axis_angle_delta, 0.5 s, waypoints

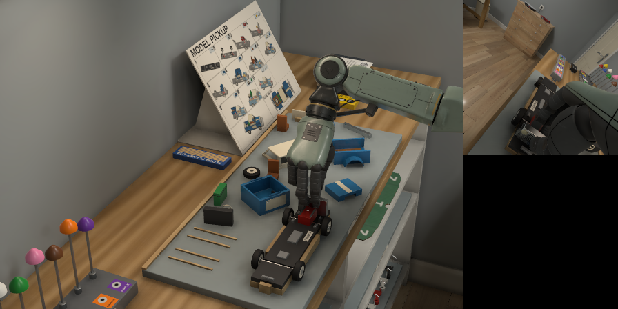R 446 214 82, 0 4 -100, -17 99 4, 8, tips 19 42 148, 30 69 150, 8 69 150, -14 52 67. Camera -189 1366 937, 51 -70 -50, -81 -59 -2

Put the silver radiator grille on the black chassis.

position: 0.0 0.0 -0.1; gripper: 1.6; thumb: 0.0 -0.5 0.0; index: 0.0 0.5 0.0; middle: 0.0 0.4 0.0; ring: 0.0 0.0 0.0
